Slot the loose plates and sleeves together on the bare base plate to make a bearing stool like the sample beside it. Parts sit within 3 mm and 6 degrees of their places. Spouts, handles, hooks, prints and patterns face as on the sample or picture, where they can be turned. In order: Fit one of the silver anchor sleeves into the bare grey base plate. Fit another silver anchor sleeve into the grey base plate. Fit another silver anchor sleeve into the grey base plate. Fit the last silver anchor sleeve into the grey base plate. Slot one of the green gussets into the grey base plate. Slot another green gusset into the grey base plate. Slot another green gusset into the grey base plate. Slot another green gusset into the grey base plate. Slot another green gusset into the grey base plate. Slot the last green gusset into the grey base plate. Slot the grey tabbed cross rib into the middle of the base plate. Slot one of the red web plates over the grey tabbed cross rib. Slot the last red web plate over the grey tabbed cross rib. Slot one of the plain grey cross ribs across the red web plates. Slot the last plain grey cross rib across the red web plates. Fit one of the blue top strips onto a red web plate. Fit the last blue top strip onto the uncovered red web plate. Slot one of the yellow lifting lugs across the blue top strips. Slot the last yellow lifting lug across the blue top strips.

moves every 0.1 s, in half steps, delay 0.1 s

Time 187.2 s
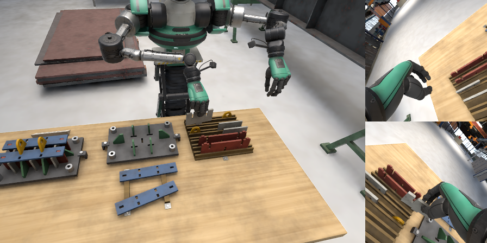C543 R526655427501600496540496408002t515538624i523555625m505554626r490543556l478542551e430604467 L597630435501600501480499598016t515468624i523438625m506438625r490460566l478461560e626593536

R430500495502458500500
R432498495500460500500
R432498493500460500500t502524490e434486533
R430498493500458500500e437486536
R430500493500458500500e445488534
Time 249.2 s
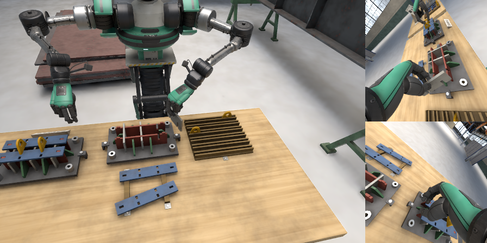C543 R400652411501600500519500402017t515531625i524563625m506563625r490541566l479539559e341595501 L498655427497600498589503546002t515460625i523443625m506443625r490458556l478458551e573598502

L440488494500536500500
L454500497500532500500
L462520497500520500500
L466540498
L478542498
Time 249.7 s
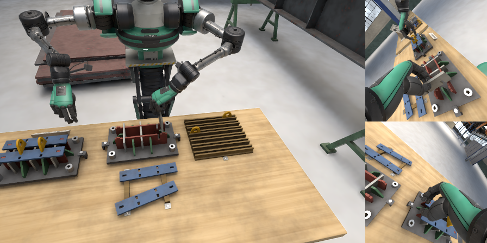C543 R400652411501600500519500402017t515531625i524563625m506563625r490541566l479539559e341596501 L482657426497600500598503519002t515460625i523443625m506443625r490457555l478458551e561603491

L492530499e494506498
L500514500
hold
L500496502
hold
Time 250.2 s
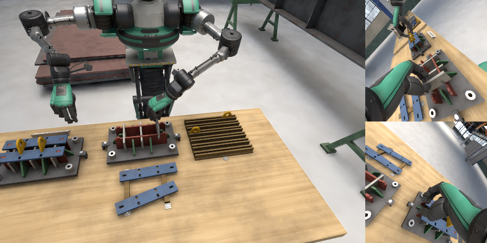C543 R400652411501600500519500402017t515531625i524563625m506563625r490541566l479539559e341595501 L480663425497600500598503519002t515460625i523443625m506443625r490457555l478458551e560604490

hold
L502498502498502500500
L502504504498504498500
L502516504
L500524504498502500500
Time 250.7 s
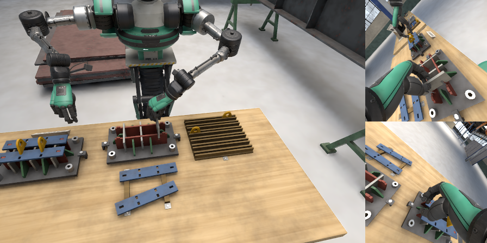C543 R400652411501600501519500402017t515531625i524563625m506563625r490541566l479539559e341595501 L481663426497600499598503518002t515460625i523443625m506443625r490457555l478458551e560604490

L500530502
L500530500
L500524500
L502514502
L500504502
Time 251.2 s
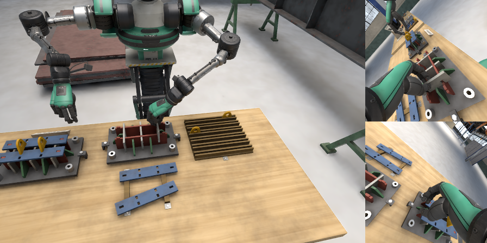C543 R400652411501600501519500402017t515531625i524563625m506563625r490541566l479539559e341595501 L481671426498600498599503517002t515460625i523443625m506443625r490457555l478458551e559608491

hold
L500496500
hold
hold
hold
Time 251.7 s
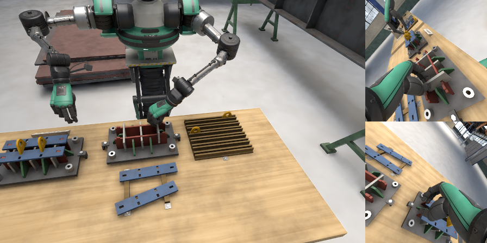C543 R400652411501600501519500402017t515531625i524563625m506563625r490541566l479539559e341595501 L481672426498600498599503517002t515460625i523443625m506443625r490457555l478458551e559608491

L500498502
L500504502
L500508502t501476490
L500510500500502498500
L500508500
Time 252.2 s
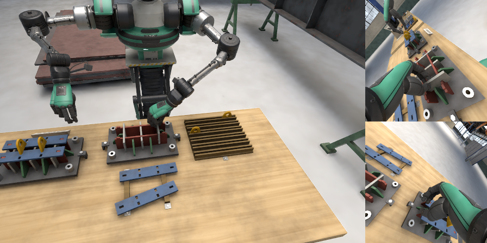C543 R400652411501600501519500402017t515531625i524563625m506563625r490541566l479539559e341595501 L481673426497600498599503517002t515460625i523443625m506443625r490457555l478458551e558609491

L500510502500500500500
L500508502
L500508502
L500508500
L500510500
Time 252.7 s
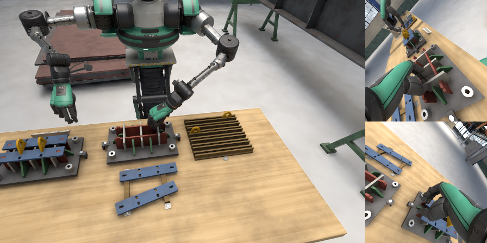C543 R400652411501600501519500402017t515531625i524563625m506563625r490541566l479539559e341595501 L481676426498600498599502516002t514460625i523443625m506443625r490457555l478458551e558611491

L500508500
L500508502
L500508502
hold
L500498500
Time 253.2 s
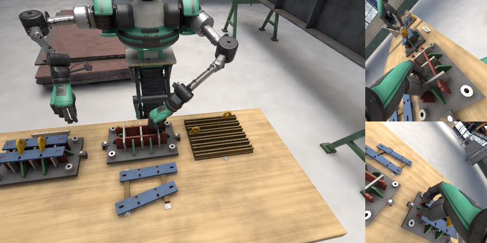C543 R400652411501600501519500402017t515531625i524563625m506563625r490541566l479539559e341595501 L481679426498600499599502516002t514460625i523443625m506443625r490457555l478458551e558612491

hold
hold
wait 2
Lt500482492i499508497m500509495
Lt500487495i499506498m500507496
Lt499490496i499504499m500506497
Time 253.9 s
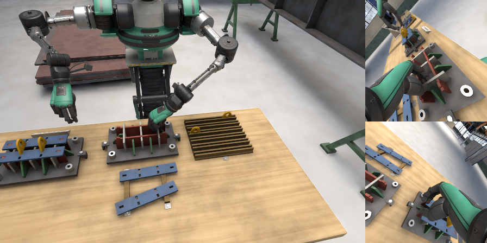C543 R400652411501600500519500402017t515531625i524563625m506563625r490541566l479539559e341595501 L481679426498600498599502516002t514460625i523443625m506443625r490457555l478458551e557612491

Lt499492497i499503499m499504498
Lt499493498i500503499r500500501l501500501
Lt500494499i500502500m499503499r500501502l501500502
Lt501495499m500503499r500501503l501501503
Lr500501503l501501503
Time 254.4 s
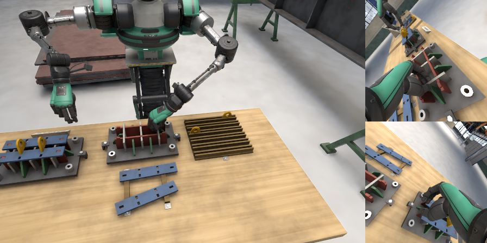C543 R400652411501600500519500402017t515531625i524563625m506563625r490541566l479539559e341595501 L481679426498600498599502516004t513462625i524442625m506443625r490458557l478458551e557612491

Lt501496499i500502499m500503499r500501503l500501503
Lm500502499r500501503
Li500501499l500501502
Lr500500502
Lt501496499r500500502l501500501
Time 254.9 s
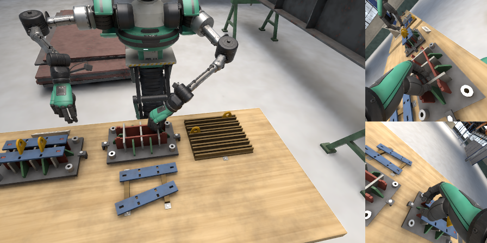C543 R400652411501600500519500402017t515531625i524563625m506563625r490541566l479539559e341595501 L481679426498600498599502516005t514462625i524442625m507442626r490459562l478461556e557612491

L500500500t500498500i500501500m500501500r500500501
Lt499500500i500501500m500501500r500500499l500500499
Lt500501500i500499500m500499500
Lt500502500i500498500m500498500
Lt500502500i500497500m500497500
Lt500503500i500497500m500497500
Lt501509499i500495500m500495500r500500502l500500502
Li500497500m500498500
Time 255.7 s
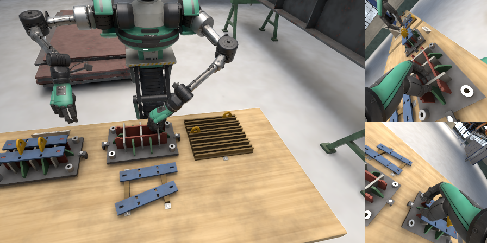C543 R400652411501600500519500402017t515531625i524563625m506563625r490541566l479539559e341595501 L481679426498600498599502516010t514464625i524439625m507439626r490459561l478461556e557612491

L500490500i500499500r500500502l501501502
L500472500t500500499i500501500m500500499r500500502l501500502e504480496
L500446500t500498500r500500502
L500420502
L500406502t500498500r500500501l500500501
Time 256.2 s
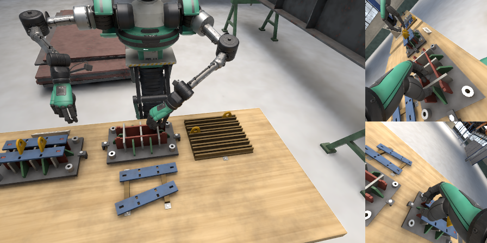C543 R400652411501600501519500402017t515531625i524563625m506563625r490541566l479539559e341595501 L481672426498600498599502516019t515471624i524437625m507437625r490459565l479461559e559607491

L500406500
L498432500e504466498
L500464500
hold
hold
